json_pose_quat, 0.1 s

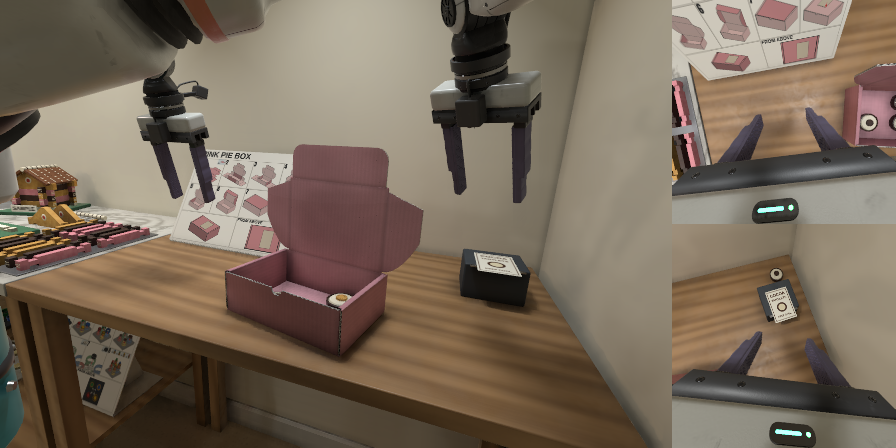R 597 -417 241, 43 -18 -88, -39 -92 0, 81. L 553 162 182, 27 1 -96, 2 -100 0, 80. Base. Camera 27 -395 301, 90 37 -24, 39 -92 4
{"right": {"position": [0.597, -0.417, 0.241], "rotation": [0.048, 0.951, -0.194, 0.238], "gripper": 0.081}, "left": {"position": [0.553, 0.162, 0.182], "rotation": [0.003, -0.990, -0.011, -0.138], "gripper": 0.080}, "base": [0.000, 0.000, 0.000]}

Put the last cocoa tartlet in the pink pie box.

{"right": {"position": [0.597, -0.416, 0.241], "rotation": [0.049, 0.950, -0.194, 0.238]}, "left": {"position": [0.554, 0.163, 0.181], "rotation": [0.002, -0.990, -0.011, -0.137]}, "base": [0.055, 0.002, 0.098]}
